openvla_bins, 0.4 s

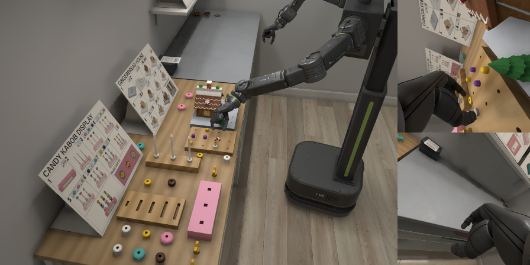R 408 -535 1987, 1 79 61, -78 -37 50, 20, tips 13 17 105, 13 62 106, 5 36 62, -8 34 56, -18 33 50. L 87 -20 1477, -9 100 -1, 99 9 11, 21, tips 12 -16 105, 12 -62 105, 6 -37 62, -9 -34 56, -19 -34 49. Base. Camera 969, -1 -79 -62

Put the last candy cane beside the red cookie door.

128 128 128 128 128 128 65 128 128 128 128 128 128 128 128 128 128 128 128 128 128 128 121 153 120 91 163 132 65 128 128 128 128 128 128 128 128 128 128 128 128 128 128 128 128 128 128
